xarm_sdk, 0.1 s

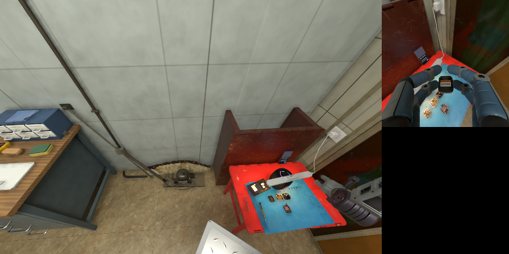R 788 -241 321, 74 -23 -63, -30 -95 -1, 10, tips 18 -14 143, 18 12 143, -18 22 146, -18 -22 146. Base. Camera 239 230 965, 61 35 -71, 50 -87 0
arm.set_servo_cartesian([788.2, -240.6, 321.0, -179.3, -51.1, -18.1])
arm.set_gripper_position(64)
arm.move_thumb(18.4, -13.9, 143.4)
arm.move_index(18.4, 11.7, 143.0)
arm.move_middle(-18.4, 22.0, 146.2)
arm.move_ring(-18.4, -21.7, 146.5)
base.move(0.0, 0.0, 0.0)

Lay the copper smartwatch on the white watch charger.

arm.set_servo_cartesian([768.8, -218.2, 367.4, -179.6, -49.7, -18.9])
arm.set_gripper_position(61)
arm.move_thumb(18.4, -13.7, 143.3)
arm.move_index(18.4, 10.8, 142.4)
arm.move_middle(-18.4, 10.3, 142.3)
arm.move_ring(-18.4, -8.9, 142.5)
base.move(0.0, 0.1, 0.0)
